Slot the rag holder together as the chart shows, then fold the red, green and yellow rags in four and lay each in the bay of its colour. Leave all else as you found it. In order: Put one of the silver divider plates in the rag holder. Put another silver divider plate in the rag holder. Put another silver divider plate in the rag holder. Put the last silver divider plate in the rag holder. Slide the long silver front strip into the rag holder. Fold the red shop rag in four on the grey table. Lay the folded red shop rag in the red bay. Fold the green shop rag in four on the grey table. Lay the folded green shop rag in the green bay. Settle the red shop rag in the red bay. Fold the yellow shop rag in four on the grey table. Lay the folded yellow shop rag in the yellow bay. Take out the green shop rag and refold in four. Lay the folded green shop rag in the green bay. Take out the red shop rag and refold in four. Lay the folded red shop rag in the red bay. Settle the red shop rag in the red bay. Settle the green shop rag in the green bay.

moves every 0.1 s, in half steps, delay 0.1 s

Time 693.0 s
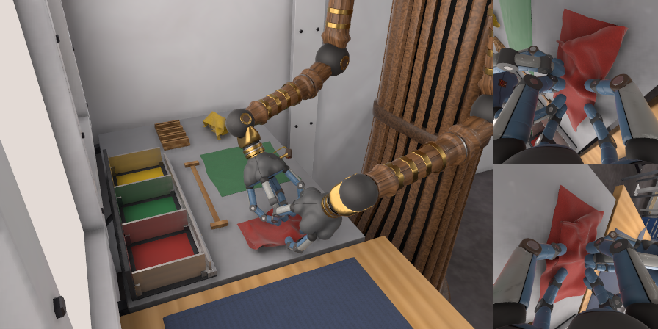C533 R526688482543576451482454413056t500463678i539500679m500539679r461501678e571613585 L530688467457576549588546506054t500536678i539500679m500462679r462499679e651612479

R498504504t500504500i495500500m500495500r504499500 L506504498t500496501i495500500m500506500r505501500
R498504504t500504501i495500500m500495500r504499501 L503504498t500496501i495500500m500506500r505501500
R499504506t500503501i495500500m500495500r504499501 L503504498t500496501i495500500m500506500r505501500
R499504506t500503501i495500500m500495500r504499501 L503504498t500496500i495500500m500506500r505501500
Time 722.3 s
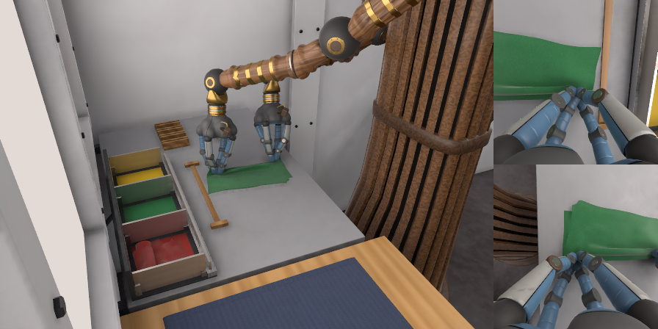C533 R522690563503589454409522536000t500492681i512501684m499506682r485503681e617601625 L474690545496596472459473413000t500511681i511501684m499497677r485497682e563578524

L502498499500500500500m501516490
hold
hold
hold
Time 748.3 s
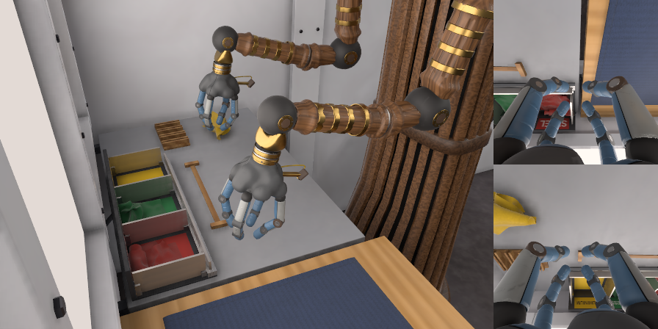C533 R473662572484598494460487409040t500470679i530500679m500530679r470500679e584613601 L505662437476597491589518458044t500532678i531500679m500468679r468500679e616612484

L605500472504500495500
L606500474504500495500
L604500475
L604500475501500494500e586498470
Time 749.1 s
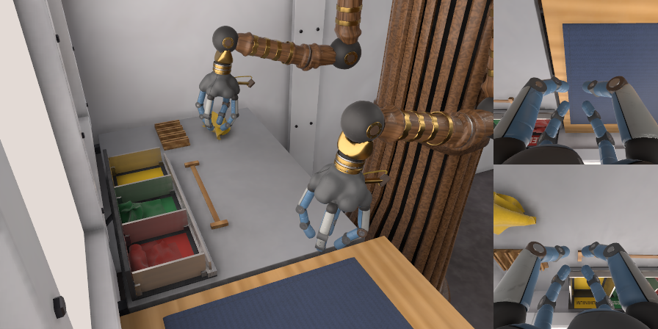C533 R473662572483598494460487409040t500470679i530500679m500530679r470500679e584613601 L549661426482598493590513458044t500532678i531500679m500468679r468500679e655611473

L560498488
L536498492501500497500
L515500497
L504500499
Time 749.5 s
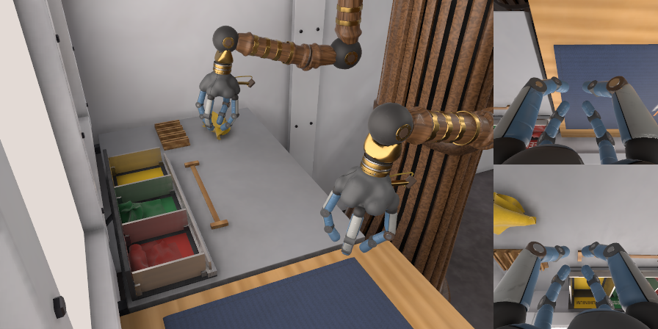C533 R473662572483598494460487409040t500470679i530500679m500530679r470500679e584613601 L558661424484598493590512458044t500532678i531500679m500468679r468500679e662609473

hold
hold
hold
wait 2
L499500503
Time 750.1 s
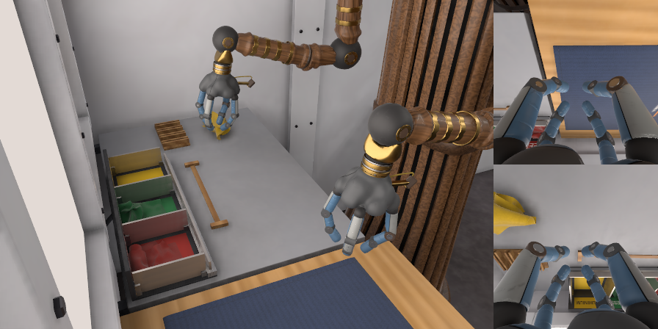C533 R473662572483598494460487409040t500470679i530500679m500530679r470500679e584613601 L558661424484598494590512458044t500532678i531500679m500468679r468500679e662609473

hold
hold
hold
B500497495
B500488481
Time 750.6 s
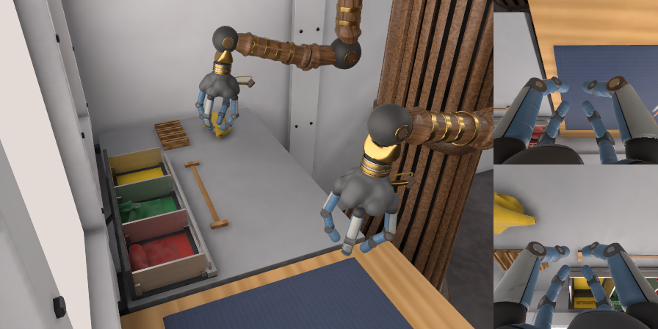C533 R473662572483598494460488409040t500470679i530500679m500530679r470500679e584613601 L557662425484598494590512458044t500532678i531500679m500468679r468500679e661609473

B499477464
B499471456
B499473459
B499482473
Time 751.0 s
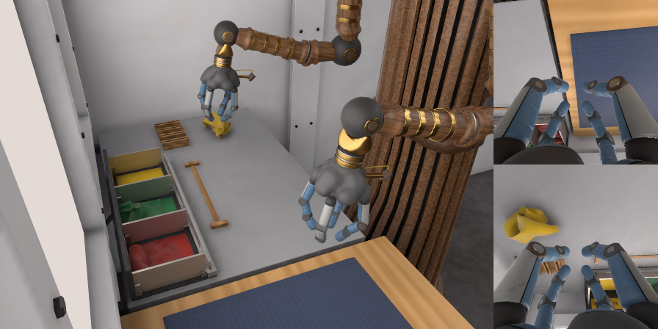C533 R472662597483598496450488414040t500470679i530500679m500530679r470500679e586613615 L540661441483598495585512449044t500532678i531500679m500468679r468500679e648609479

hold
hold
L509504484
hold
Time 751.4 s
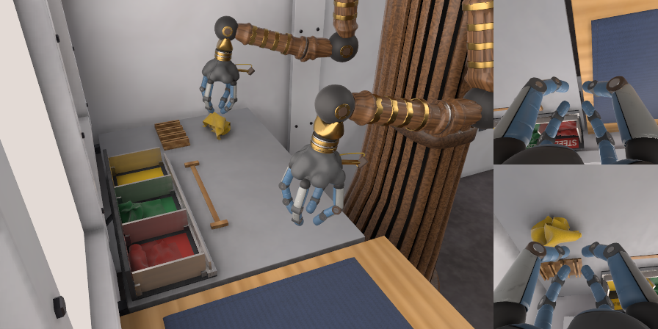C533 R473662604483598496448487416040t500470679i530500679m500530679r470500679e587613617 L536662446483598496583512446044t500532678i531500679m500468679r468500679e646609480

hold
hold
hold
hold
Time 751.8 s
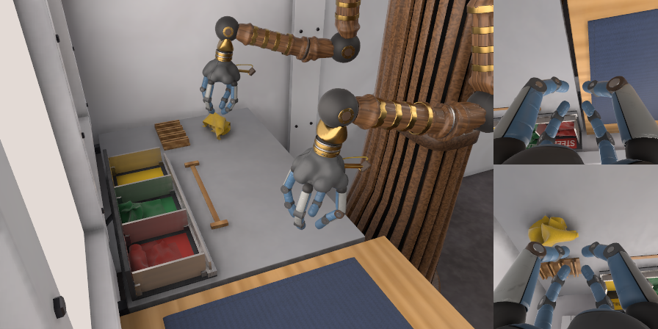C533 R472662604483598496448487416040t500470679i530500679m500530679r470500679e586613617 L536661447483598496583512446044t500532678i531500679m500468679r468500679e646609480

hold
hold
R504502499501496497500t500498500i502500500m500502500r498500500
R507510500502494492500
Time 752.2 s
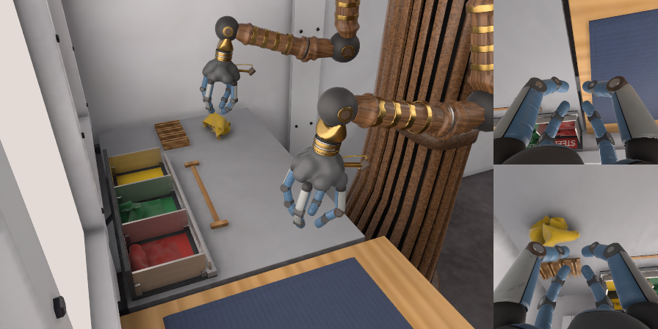C533 R473662604483598496448488415040t500470679i530500679m500530679r470500679e586613617 L536662446483598496583512446044t500532678i531500679m500468679r468500679e646609480

R510520500504488485500
R512532499506482481500
R512550499506484481500
R512560499505490487500
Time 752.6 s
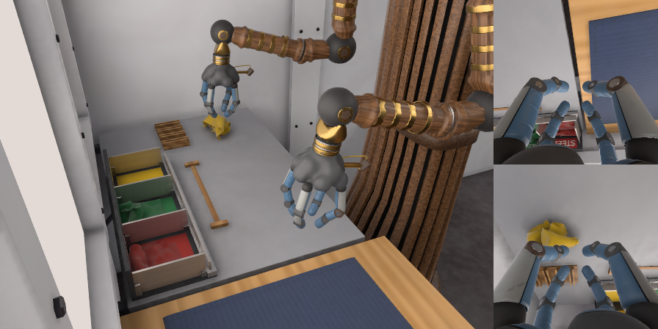C533 R475668604495600498456496410044t500468679i531500679m500532679r468500679e581613615 L536661446483598496583512446044t500532678i531500679m500468679r468500679e646609480

R507550500503494493500
R504530499
R503514501
hold
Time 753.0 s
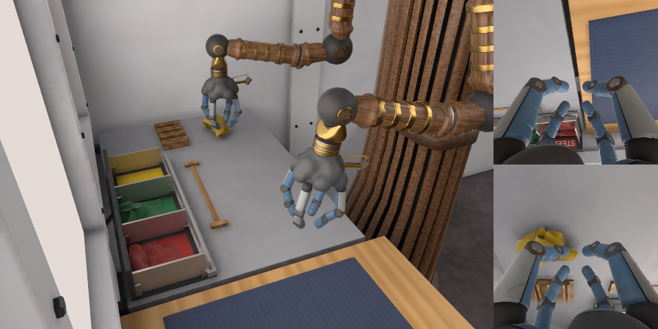C533 R476678603500600500460500409044t500468679i531500679m500532679r468500679e580613614 L536661446483598496583512446044t500532678i531500679m500468679r468500679e646609480

hold
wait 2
R501498502
R501498504
hold
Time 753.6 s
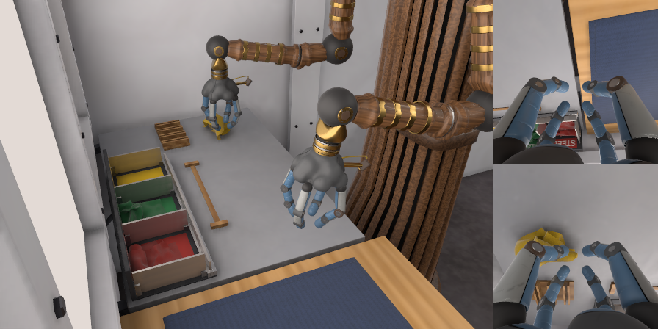C533 R476678604500600500460500409044t500468679i531500679m500532679r468500679e580613614 L536661446483598496583512446044t500532678i531500679m500468679r468500679e646609480

hold
R500500500
hold
hold
R501506502
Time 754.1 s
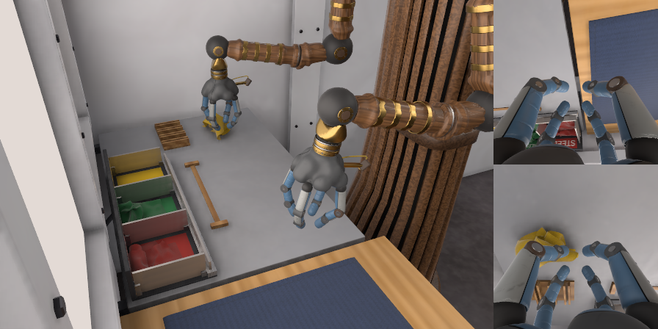C533 R476678604500600500460500409044t500468679i531500679m500532679r468500679e580613614 L536661446483598496583512446044t500532678i531500679m500468679r468500679e646609480

R499516503
R499528503
R501534502
R501530502
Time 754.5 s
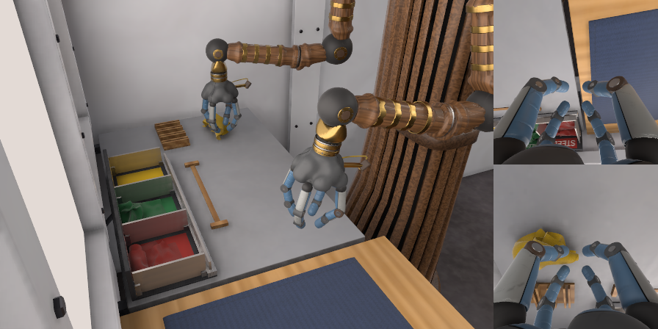C533 R476683604500600500459500409044t500468679i531500679m500532679r468500679e579613614 L536661446483598496583512446044t500532678i531500679m500468679r468500679e646609480

R501520502
R503508501
R503502501
hold
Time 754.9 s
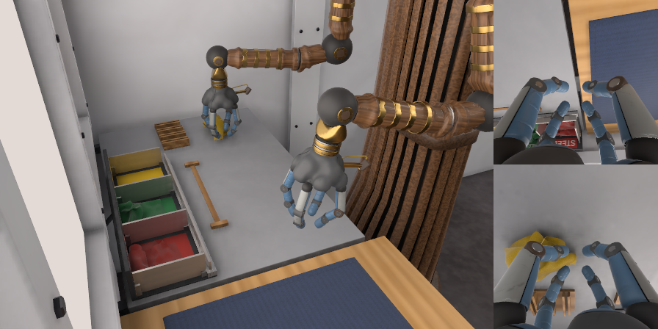C533 R476687604500600500460500409044t500468679i531500679m500532679r468500679e580613614 L536661446483598496583512446044t500532678i531500679m500468679r468500679e646609480

Rt500503500i496500500m500498500r503500500
Rt500505500i494500500m500496500r505500500
hold
Rt500505500i494500499m500495500r505500500
Rt500505500i494500499m500495500r505500500
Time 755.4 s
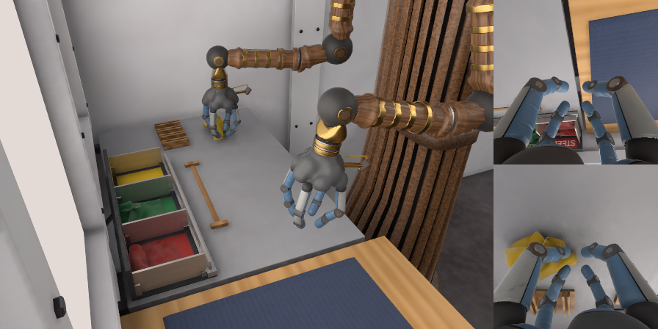C533 R476687604500600500460500409036t500473679i526500679m500529679r473500679e580613614 L536661446483598496583512446044t500532678i531500679m500468679r468500679e646609480

Rt500505500i494500500m500495500r505500500
Rt500505500i495500500m500495500r505500500
Rt500505500i495500500m500495500r506500500
Rt500505500i495500500m500495500r506500500
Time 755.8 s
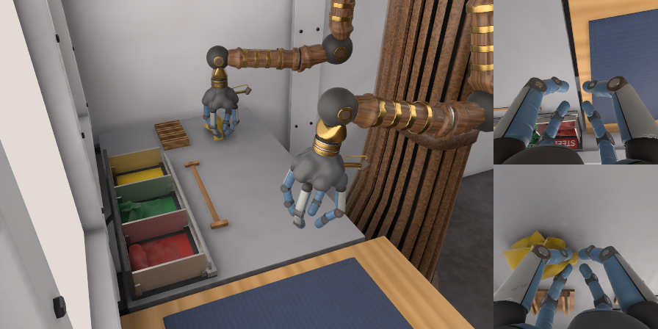C533 R476687604500600500460500409024t500479679i520500679m500523679r478500679e580613614 L536661446483598496583512446044t500532678i531500679m500468679r468500679e646609480

Rt500505500i495500500m500495500r506500500
Rt500505500i495500500m500495500r506500500
Rt500505500i494500500m500495500r506500500
Rt500505500i494500500m500494500r507500499
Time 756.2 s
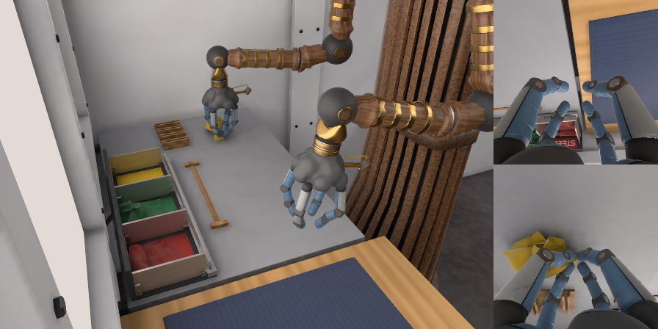C533 R476687604500600500460500409013t500485679i514500679m500517679r484500680e580613614 L536661446483598496583512446044t500532678i531500679m500468679r468500679e646609480

Rt500506500i494500500m500494500r507500499
Rt500506500i493500500m500494500r508500499
Rt500508498i491500500m500493499r506499498
Rt500510499i490500499m500492500r504499498
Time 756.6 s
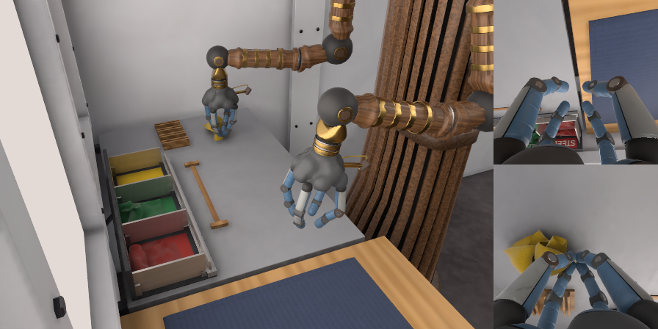C533 R476687604500600500460500409006t500488681i511500682m500513681r486502682e580613614 L536661446483598496583512446044t500532678i531500679m500468679r468500679e646609480

Rt500511499m500490500r504498497
Rt500508498m501489498
Rt500511494i487499494m501488493r513498494
Rt500512493i485499493m501486492r516498493
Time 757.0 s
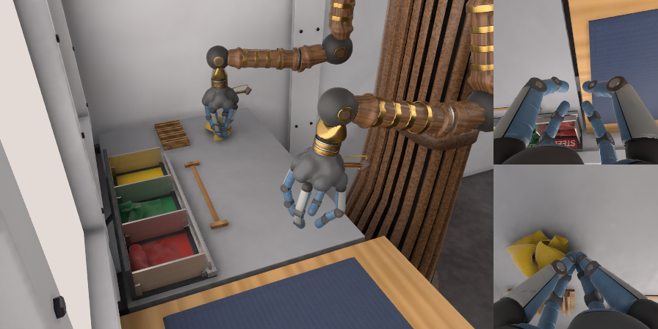C533 R476687604500600500460500409001t500490684i510501684m499511684r485502682e580613614 L536661446483598496583512446044t500532678i531500679m500468679r468500679e646609480

hold
hold
Rt500514493i484499492m502485492r516498492
R501496502t500518491i477499488m502479488r522498488
R501486502t500521489i473499485m502474485r527498485
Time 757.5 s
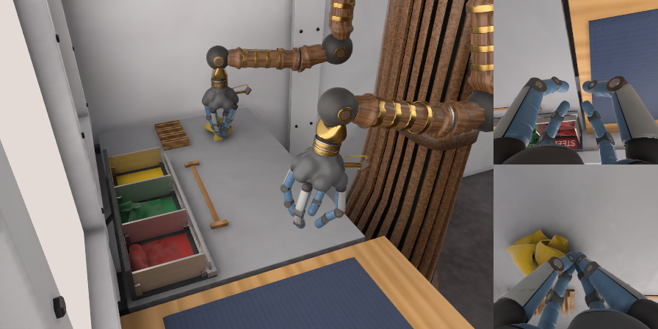C533 R476687604500600500460500409001t500490683i509501683m498511683r486502682e580613614 L536661446483598496583512446044t500532678i531500679m500468679r468500679e646609480

R503474501r527498484
R503460501t500521488
R503450501m502474484
R501454502
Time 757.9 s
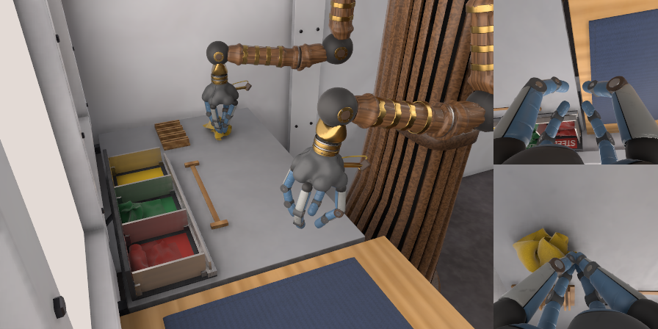C533 R476680604499600500460500409000t500490683i509501683m498510683r487502682e580613614 L536661446483598496583512446044t500532678i531500679m500468679r468500679e646609480

R500466500i473499485
R500482500
hold
hold
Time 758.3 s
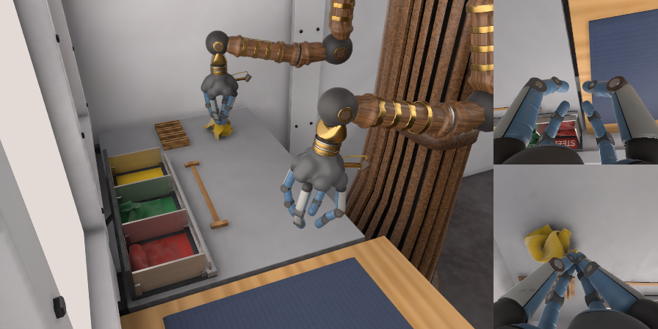C533 R476674604499600500460500409000t500490683i509501683m498510683r487502682e579613614 L536662446483598496583512446044t500532678i531500679m500468679r468500679e646609480

hold
R505488497498500501500
R505472489498500504500
R508450480497500507500
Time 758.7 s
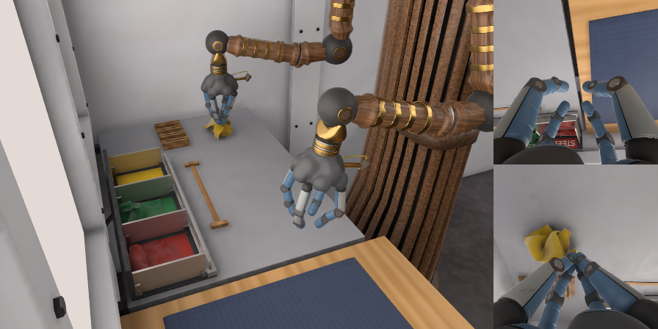C533 R476672603499600499459499409000t500490683i509501683m498510683r487502682e580613614 L536661446483598496583512446044t500532678i531500679m500468679r468500679e646609480

R513430469496500508500
R517414464497500509500
R516406460495500511500
R516404455493500512500
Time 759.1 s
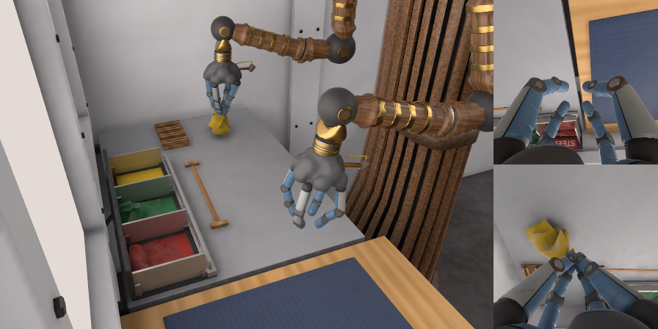C533 R478656596491600497460494409000t500490683i509501683m498510683r487502682e584613616 L536661446483598496583512446044t500532678i531500679m500468679r468500679e646609480

R518406452493500512500
R520412445493500512500
R522418437493500512500
R525426427492500510500
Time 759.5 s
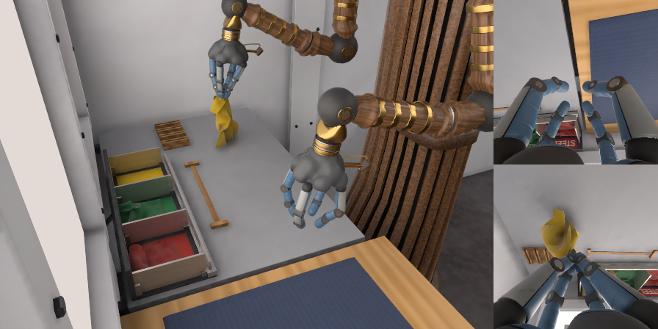C533 R482636585482598493460486409000t500490683i509501683m498510683r487502682e584613616 L536662446483598496583512446044t500532678i531500679m500468679r468500679e646609480

R527436419491500511500
R528446413491500511500
R530454409490500510500
R532456408490498510500
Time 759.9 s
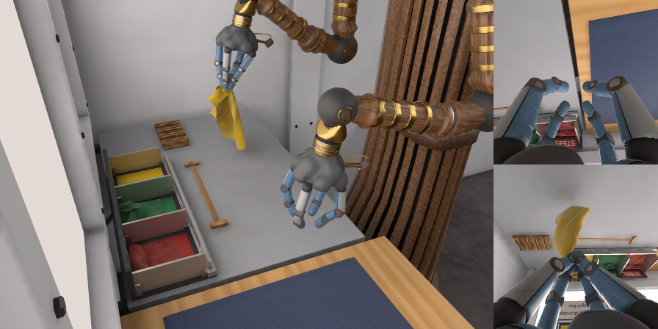C533 R487623566473596487462477411000t500490683i509501683m498510683r487502682e583613614 L536662446483598496583512446044t500532678i531500679m500468679r468500679e646609480

R532456408490498510500
R531458406488498511500
R529458408488500511500
R532458408491500511500
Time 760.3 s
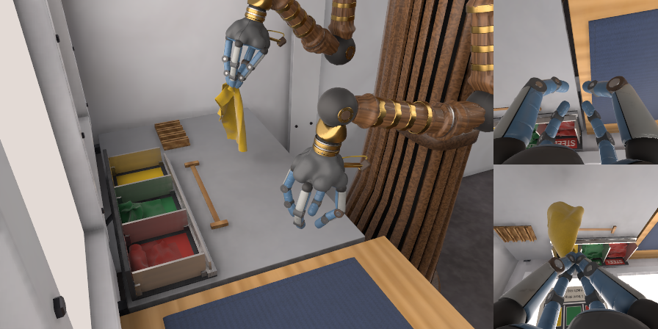C533 R494614545466592480464468412000t500490683i509501683m498510683r487502682e580613611 L536662446483598496583512446044t500532678i531500679m500468679r468500679e646609480

R532458408491498511500
R530458409488498511500
R530458412488498511500
R528460418490498510500
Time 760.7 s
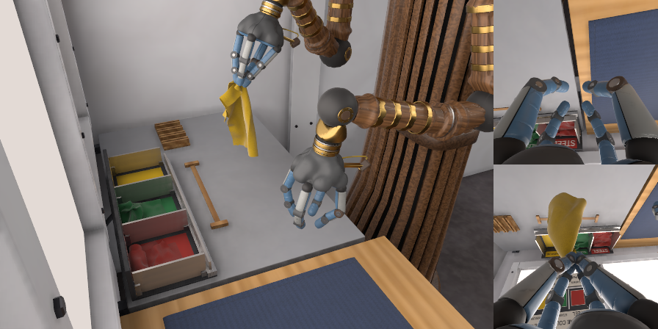C533 R500604525459587473468459415000t500490683i509501683m498510683r487502682e575613603 L536662446483598496583512446044t500532678i531500679m500468679r468500679e646609480

R525466427491500508500
R518476449495500506500
R511484470496498505500
R505492489
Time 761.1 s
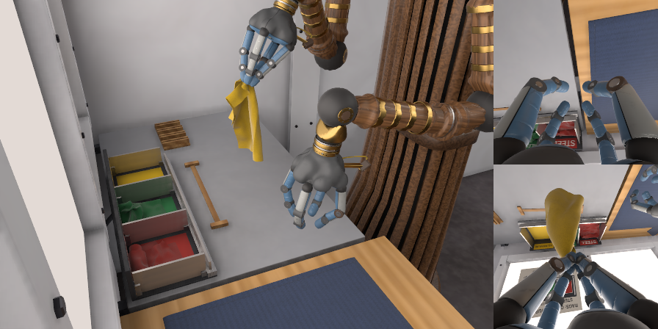C533 R504598510454583470470453417000t500490683i509501683m498510683r487502682e571612597 L536662446483598496583512446044t500532678i531500679m500468679r468500679e646609480

hold
hold
hold
R502498503
